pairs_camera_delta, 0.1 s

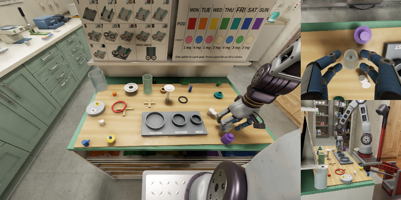R 356 111 502, 0 68 73, -100 0 0, 44, tips 18 -30 147, 18 30 147, -18 30 147, -18 -30 147. Base. Head 0 47. Camera 491, 0 -68 -73

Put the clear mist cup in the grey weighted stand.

position x=+0 y=+0 z=+0 grip=-12 thumb thumb_x=+0 thumb_y=+7 thumb_z=+0 index index_x=+0 index_y=-7 index_z=+0 middle middle_x=+0 middle_y=-7 middle_z=+0 ring ring_x=+0 ring_y=+7 ring_z=+0
